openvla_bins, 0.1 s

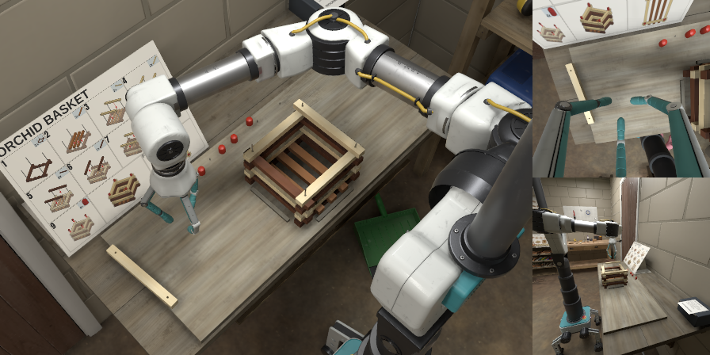R -169 83 1266, 1 52 85, 100 -7 3, 42, tips 0 -28 200, 24 13 200, -24 13 199. Base. Camera 1264, -1 -52 -85

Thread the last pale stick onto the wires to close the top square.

116 138 128 127 115 105 61 128 128 128 128 128 128 128 128 128 128 128 128
